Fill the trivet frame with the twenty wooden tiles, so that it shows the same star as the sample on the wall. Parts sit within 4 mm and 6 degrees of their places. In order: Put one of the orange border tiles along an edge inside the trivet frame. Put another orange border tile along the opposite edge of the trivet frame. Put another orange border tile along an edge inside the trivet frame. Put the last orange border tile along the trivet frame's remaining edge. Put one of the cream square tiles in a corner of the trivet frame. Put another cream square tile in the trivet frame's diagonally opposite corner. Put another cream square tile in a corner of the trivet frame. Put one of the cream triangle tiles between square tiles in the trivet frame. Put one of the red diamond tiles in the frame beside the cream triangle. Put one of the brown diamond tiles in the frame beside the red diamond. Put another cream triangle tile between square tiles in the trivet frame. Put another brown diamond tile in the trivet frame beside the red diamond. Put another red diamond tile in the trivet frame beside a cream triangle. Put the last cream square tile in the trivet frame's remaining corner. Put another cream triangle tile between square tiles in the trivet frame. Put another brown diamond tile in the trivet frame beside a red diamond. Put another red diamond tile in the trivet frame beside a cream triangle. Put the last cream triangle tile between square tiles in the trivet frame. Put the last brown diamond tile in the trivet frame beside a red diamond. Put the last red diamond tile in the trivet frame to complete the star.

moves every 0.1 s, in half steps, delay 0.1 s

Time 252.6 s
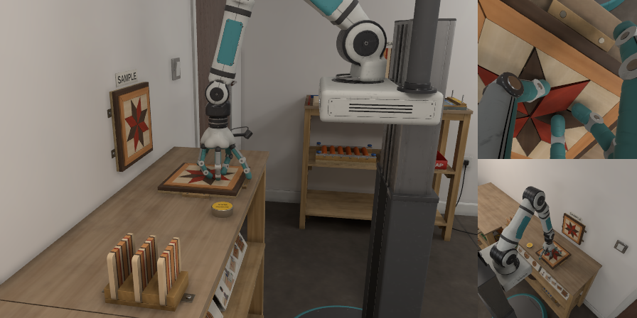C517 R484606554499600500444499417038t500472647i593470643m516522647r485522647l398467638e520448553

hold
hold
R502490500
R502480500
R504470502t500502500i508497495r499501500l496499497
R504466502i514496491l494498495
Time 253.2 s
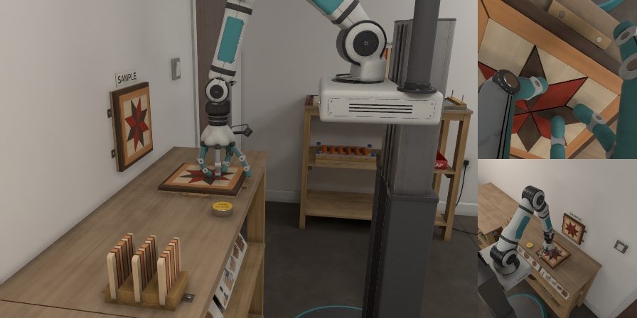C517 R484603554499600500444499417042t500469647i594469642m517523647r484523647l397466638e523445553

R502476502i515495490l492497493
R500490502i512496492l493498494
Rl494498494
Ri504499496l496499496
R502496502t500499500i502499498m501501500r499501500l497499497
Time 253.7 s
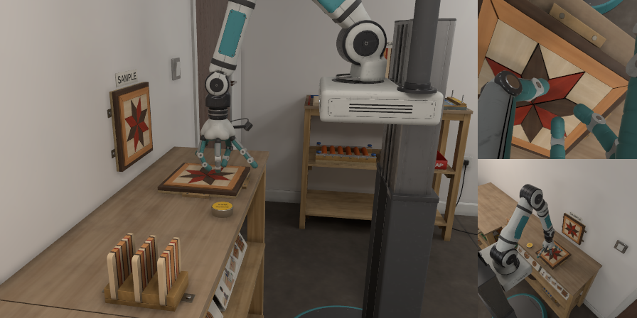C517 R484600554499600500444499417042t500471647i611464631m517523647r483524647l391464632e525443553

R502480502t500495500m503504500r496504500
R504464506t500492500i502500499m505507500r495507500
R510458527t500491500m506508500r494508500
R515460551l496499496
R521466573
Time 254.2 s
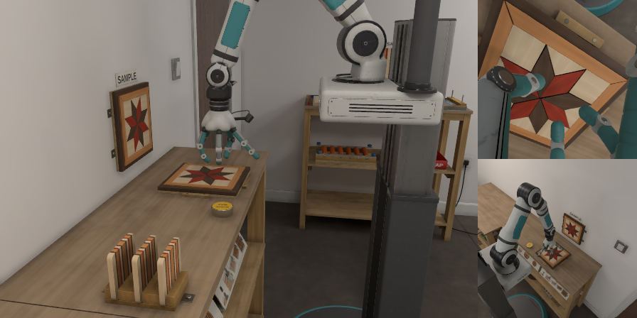C517 R485592560498600500444499417061t500462647i613464630m522531647r478531647l390464631e532438555

R523472585
R526474591t500499500
R526478593i501499499
R526482593502500498500
R524486591
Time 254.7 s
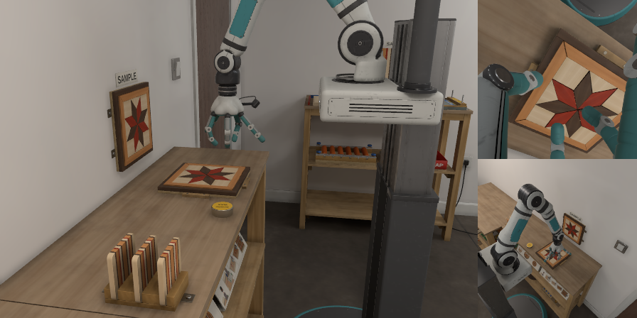C517 R491586581499600500444499417064t500460647i612464630m523532647r477532647l389464631e538434565

R521488583
R521492571500500500500
R518496555
R513498541
R507498522
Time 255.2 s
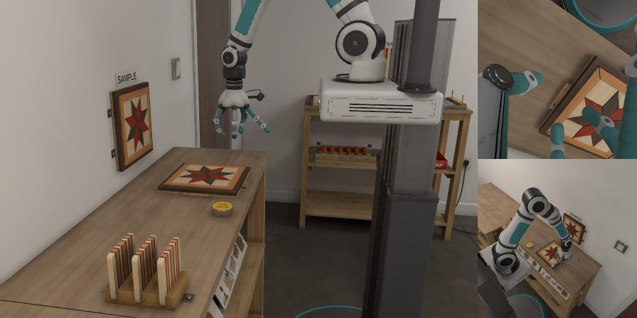C517 R496584600499600499444499417064t500460647i613463629m523532647r477532647l389464631e542434574

R504498506
hold
hold
hold
hold
hold
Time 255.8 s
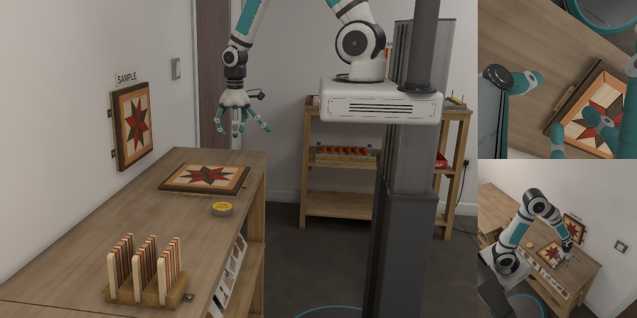C517 R496584602499600500444499417064t500460647i613463629m523532647r477532647l389464631e543435575

hold
R502498498
hold
hold
hold
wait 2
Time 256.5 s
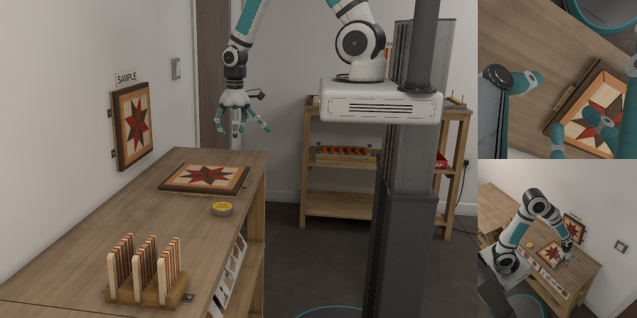C517 R496584602499600500444500417064t500460647i613463629m523532647r477532647l389464631e543434575

hold
hold
hold
hold
hold
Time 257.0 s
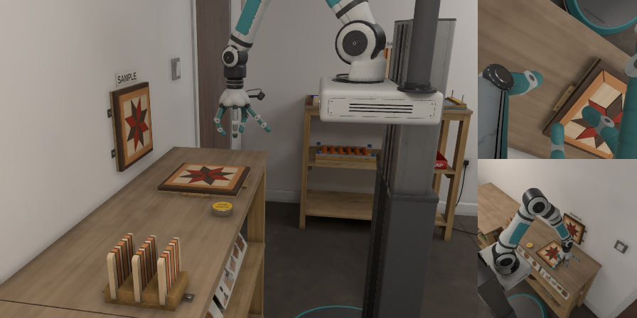C517 R496584602499600500444500417064t500460647i613463629m523532647r477532647l389464631e543434575

done
